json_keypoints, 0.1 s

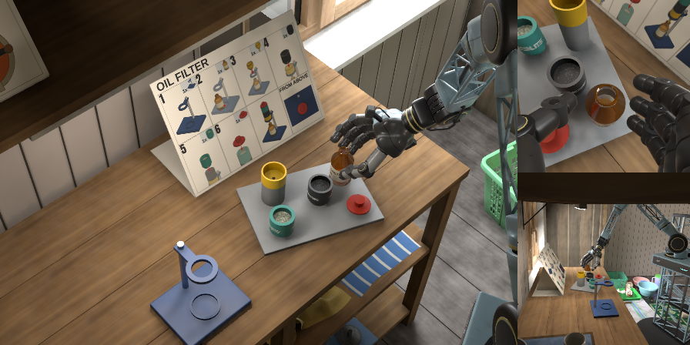R 539 -451 92, 66 27 -70, 38 -93 -1, 67, tips 0 -46 176, 30 44 178, 0 44 178, -30 44 178. Camera 249 719 1480, 26 -58 -77, -91 -42 1
{"arm": {"points": [460.0, -484.0, 176.4, 522.4, -411.1, 92.4, 555.1, -491.5, 91.7], "thumb": [0.0, -46.1, 176.0], "index": [30.3, 44.0, 178.0], "middle": [0.0, 44.0, 178.0], "ring": [-30.3, 44.0, 178.0]}}

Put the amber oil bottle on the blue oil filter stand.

{"arm": {"points": [462.6, -482.4, 153.3, 525.2, -409.7, 69.0, 557.9, -490.8, 68.7], "thumb": [0.0, -46.6, 176.1], "index": [30.3, 44.4, 178.0], "middle": [0.0, 44.4, 178.0], "ring": [-30.3, 44.4, 178.0]}}
